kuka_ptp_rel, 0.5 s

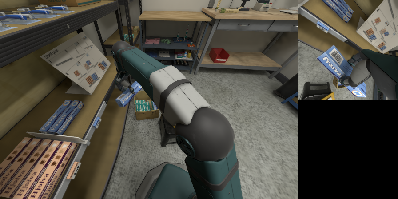R joints -70 29 63 71 -32, 269 547 733, 21 -34 -91, -11 92 -37, 35, tips 15 22 124, 21 71 125, 4 72 125. Torso joints 179. Base. Head 35 49. Camera 4 219 1128, 54 38 -75, 58 -81 0

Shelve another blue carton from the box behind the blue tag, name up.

PTP_REL {A1 0.09, A2 -0.05, A3 0.07, A4 -0.01, A5 -0.08}
GRIP(20.0)
SET_base({forward 0.4, left 0.0, turn_left 10.34})
